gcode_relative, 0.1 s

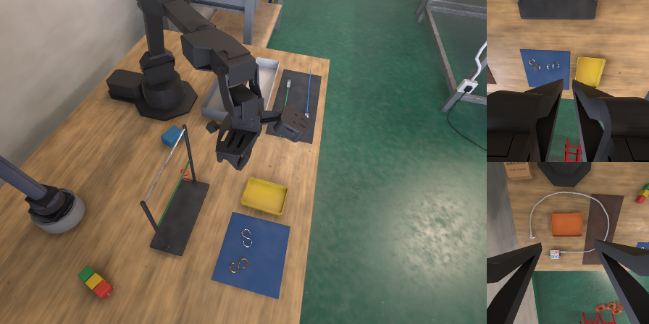R 300 -466 1081, -5 5 -100, -11 99 6, 66. L 412 133 956, 9 -10 -99, 4 99 -10, 11. Camera 479 -181 1393, -12 59 -80, 97 25 4

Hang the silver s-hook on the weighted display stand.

T2 G91 G1 X9.7 Y-13.9 Z-18.7 A-0.8 B-0.9 C-0.5 S11.0
